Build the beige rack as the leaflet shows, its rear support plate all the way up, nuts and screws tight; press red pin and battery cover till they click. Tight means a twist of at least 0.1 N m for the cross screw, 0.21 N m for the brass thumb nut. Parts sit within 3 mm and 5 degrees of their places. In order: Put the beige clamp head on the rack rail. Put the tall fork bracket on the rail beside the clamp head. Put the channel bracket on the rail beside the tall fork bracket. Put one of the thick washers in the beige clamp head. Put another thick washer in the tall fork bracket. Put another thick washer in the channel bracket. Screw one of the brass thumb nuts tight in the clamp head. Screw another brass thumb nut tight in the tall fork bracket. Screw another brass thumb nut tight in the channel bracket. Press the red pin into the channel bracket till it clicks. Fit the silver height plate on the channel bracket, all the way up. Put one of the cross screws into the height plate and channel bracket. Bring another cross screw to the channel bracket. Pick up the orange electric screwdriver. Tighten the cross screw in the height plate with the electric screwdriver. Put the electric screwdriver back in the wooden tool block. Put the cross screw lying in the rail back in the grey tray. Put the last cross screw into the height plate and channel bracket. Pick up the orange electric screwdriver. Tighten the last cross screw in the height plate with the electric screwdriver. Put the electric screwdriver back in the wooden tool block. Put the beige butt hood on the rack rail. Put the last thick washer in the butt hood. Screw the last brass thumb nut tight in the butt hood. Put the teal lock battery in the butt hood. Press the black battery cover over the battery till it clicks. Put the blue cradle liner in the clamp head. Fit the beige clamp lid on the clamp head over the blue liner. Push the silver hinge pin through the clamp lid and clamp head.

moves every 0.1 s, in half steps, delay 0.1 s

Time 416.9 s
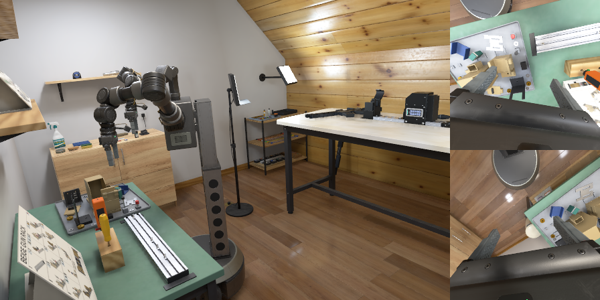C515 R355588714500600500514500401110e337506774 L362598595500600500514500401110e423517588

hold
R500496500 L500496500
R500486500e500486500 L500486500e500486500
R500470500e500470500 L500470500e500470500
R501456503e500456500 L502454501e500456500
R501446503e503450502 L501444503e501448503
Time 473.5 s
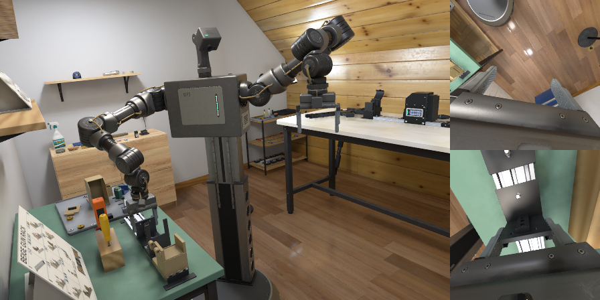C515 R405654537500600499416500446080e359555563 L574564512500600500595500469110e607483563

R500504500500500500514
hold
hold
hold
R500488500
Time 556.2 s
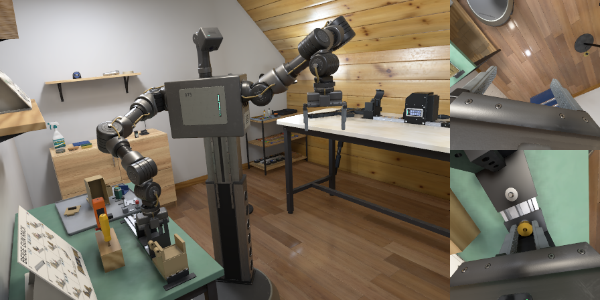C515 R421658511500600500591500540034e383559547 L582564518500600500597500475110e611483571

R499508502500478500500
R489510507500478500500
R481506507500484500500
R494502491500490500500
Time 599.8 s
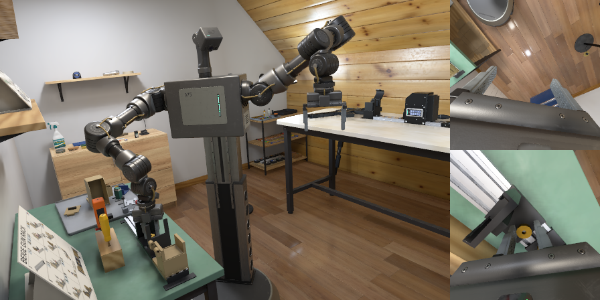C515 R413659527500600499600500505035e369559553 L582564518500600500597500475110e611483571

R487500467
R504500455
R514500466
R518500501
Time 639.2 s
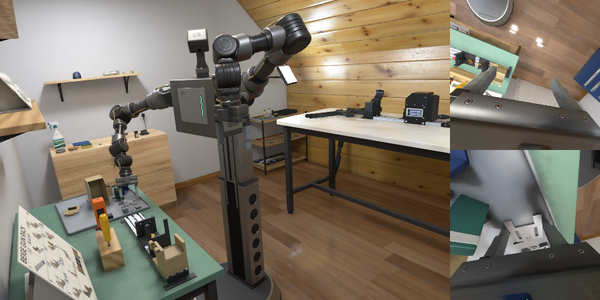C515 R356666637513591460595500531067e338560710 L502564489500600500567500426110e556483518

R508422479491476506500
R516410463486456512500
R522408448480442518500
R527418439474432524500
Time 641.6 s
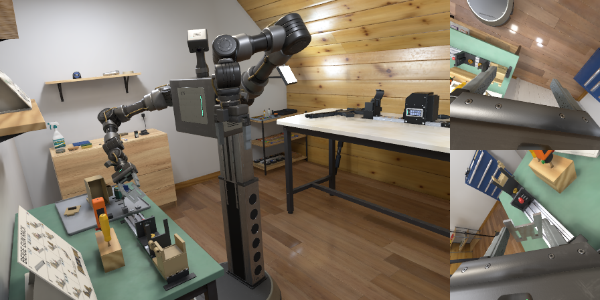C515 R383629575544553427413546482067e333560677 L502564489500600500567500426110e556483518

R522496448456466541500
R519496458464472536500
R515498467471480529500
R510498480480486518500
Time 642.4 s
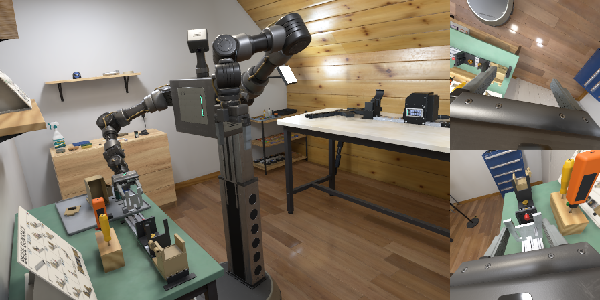C515 R389628562549542423416500446067e336565666 L502564489500600500567500426110e556483518

R511500486
R522500467
R536500445
R543502430
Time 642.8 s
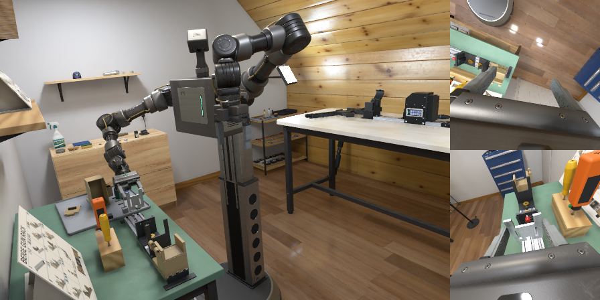C515 R391628559549542424416500446067e337566663 L502564489500600500567500426110e556483518

R551502421498500499500
R551502421e533516419
R544500431e531510430
R536500445e527506444
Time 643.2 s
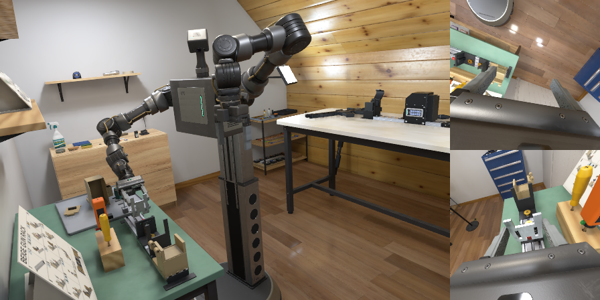C515 R401629544549541423416500446067e342570649 L502564489500600500567500426110e556483518

R521502469
R509504489
R500510500
R498512503
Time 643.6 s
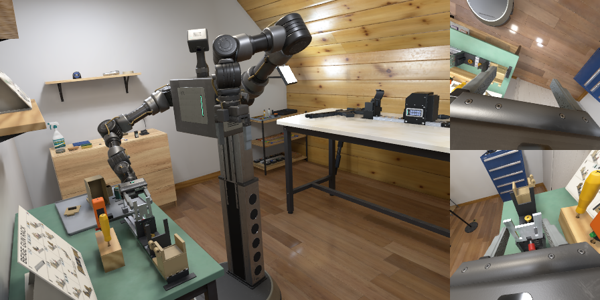C515 R404629538549541423416500446067e346571642 L502564489500600500567500426110e556483518

R499510502
hold
hold
hold
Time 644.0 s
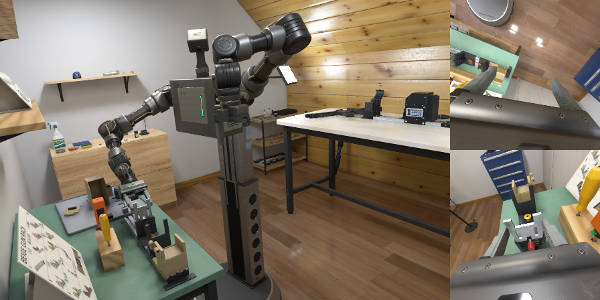C515 R404631538549541423416500446067e346572642 L502564489500600500567500426110e556483518

hold
R499508502
R500516500
R502524501
R500522500
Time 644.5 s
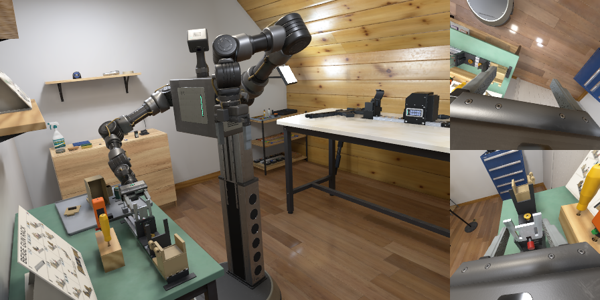C515 R404633538549541423416500446067e347573642 L502564489500600500567500426110e556483518

R502524501
R502522501
hold
hold
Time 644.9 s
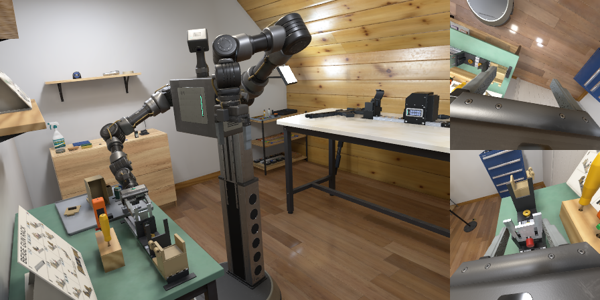C515 R404637538549541423416500446067e349576641 L502564489500600500567500426110e556483518

R500504500
hold
hold
R500504500502500501511
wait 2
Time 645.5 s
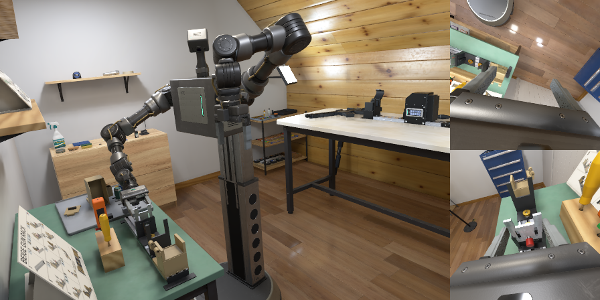C515 R404637538549541423416500446067e349576641 L502564489500600500567500426110e556483518

hold
hold
hold
R497494510
R486486522
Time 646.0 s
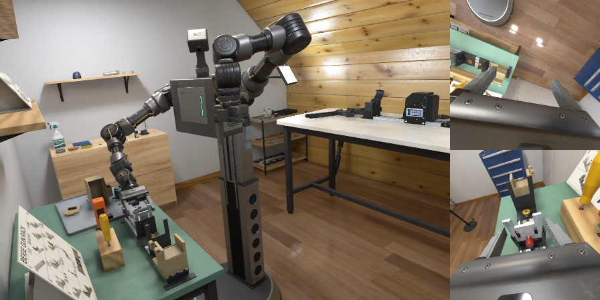C515 R404638538549541423416500446078e349576641 L502564489500600500567500426110e556483518

R472480542503502499500
R458482561508502502500
R450488582514504504500
R444496600518506504500e453446574
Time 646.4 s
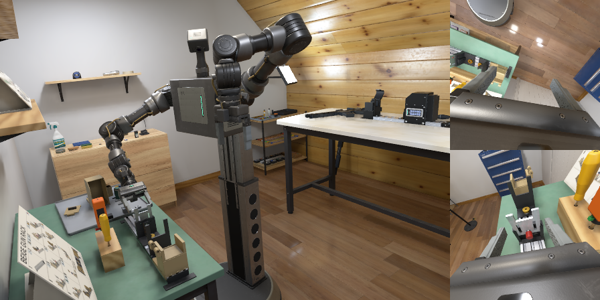C515 R400635545548543424415501447078e344573648 L502564489500600500567500426110e556483518

R445500609523506505500e457446579
R447500615526506504500e462446585
R453500616526506504500e470452587
R455502620525508506500e475450588
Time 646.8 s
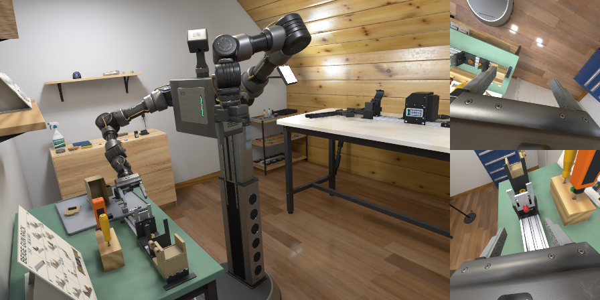C515 R389634565544555429413505451078e336563663 L502564489500600500567500426110e556483518

R458502619523508505500e482454587
R458502619525508506500e486452588
R458502619525508506500e493454589
R457502621524510507500e497452590
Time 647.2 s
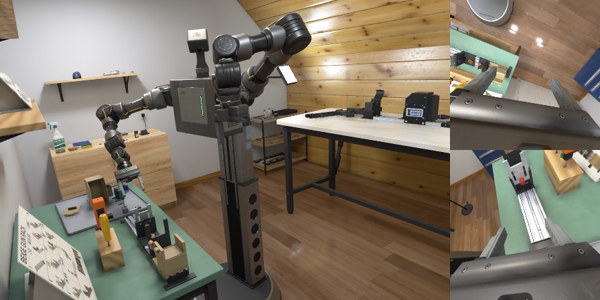C515 R381635588538567436410509457078e332554680 L502564489500600500567500426110e556483518

R457502621522510506500e505460592
R458502619522510506500e513474602
R453502619524510507500e520478599
R448504620525510508500
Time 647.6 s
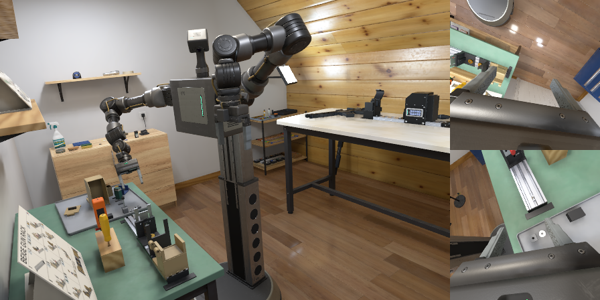C515 R374635608531576443407511464078e333547699 L502564489500600500567500426110e556483518

R442504619525510508500
R439506615524510507500
R434506609524510507500
R426506607523512509500
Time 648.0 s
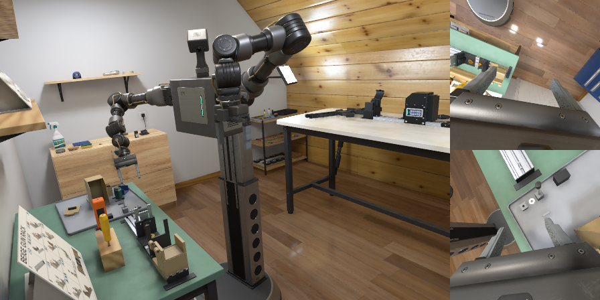C515 R362635634523586455404511473078e338542717 L502564489500600500567500426110e556483518

R417504602523512509500
R411504596523512509500
R404506589522512511500
R396514582522512511500
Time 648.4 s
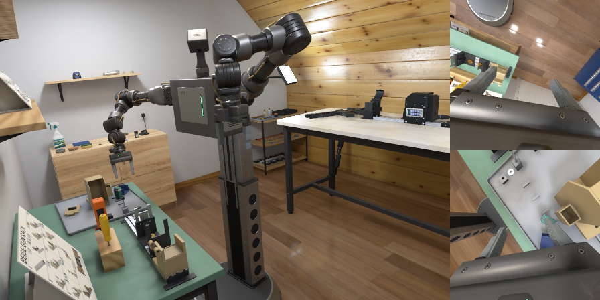C515 R348636653515593466402509482078e344539729 L502564489500600500567500426110e556483518

R395528569520512510500
R397548557520510510500
R404564547516508508500
R409572538514508508500
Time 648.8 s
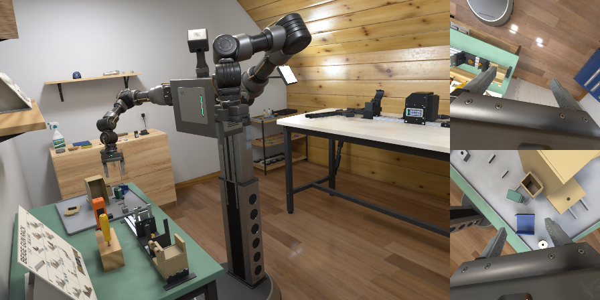C515 R329641667507597477401504490078e344539730 L502564489500600500567500426110e556483518

R420566528512508507500
R438552521509506508500
R458534512
hold
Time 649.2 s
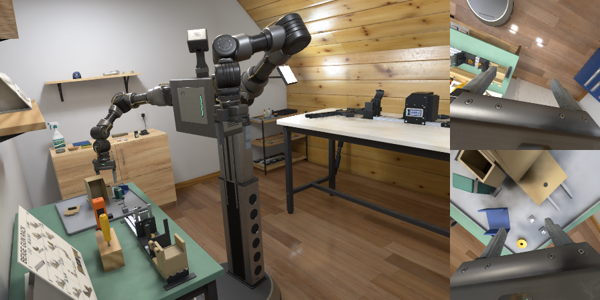C515 R314653673502599485400501495078e340543721 L502564489500600500567500426110e556483518

R495504501502500501500
hold
hold
R500500500500500500460
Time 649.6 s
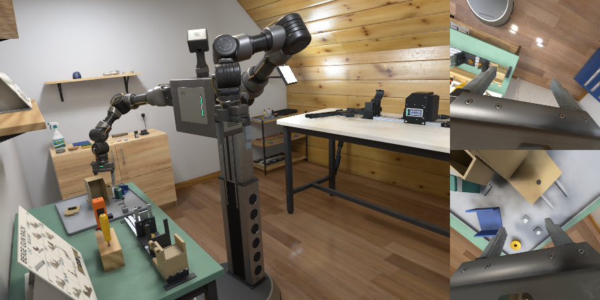C515 R311655674501599486400500496078e339544719 L502564489500600500567500426110e556483518

R500500500500500500460
R500500500500500500460
R500500500500500500460
hold
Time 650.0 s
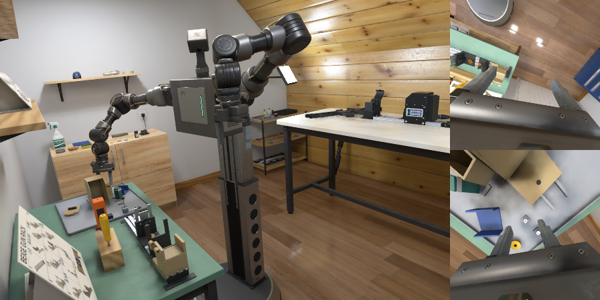C515 R311655674501599486400500496044e339544719 L502564489500600500567500426110e556483518

hold
hold
R498512499
R499524497
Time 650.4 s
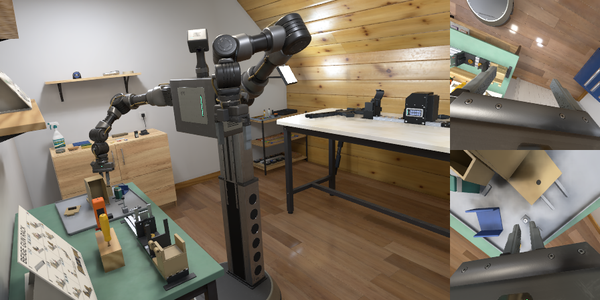C515 R311655674501599486400500496019e339544719 L502564489500600500567500426110e556483518

R499534497
R499534497
R499530497
R500524500
